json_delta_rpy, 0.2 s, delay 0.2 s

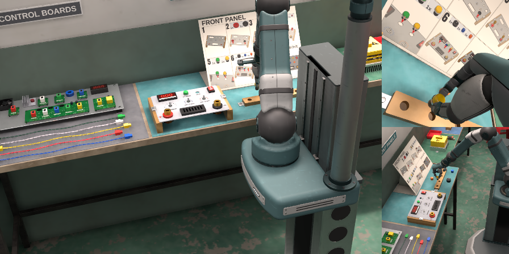R -76 -543 85, 0 1 -100, -27 -96 -1, 4, tips 15 34 124, 15 62 125, 7 45 63. Base. Camera 537 1176 1117, -16 -81 -56, -97 23 -6

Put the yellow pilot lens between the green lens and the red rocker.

{"arm": {"position": {"x": 45.0, "y": -12.3, "z": 4.5}, "rotation": {"roll": 0.0, "pitch": 0.0, "yaw": 4.7}, "grip": 0.00}}
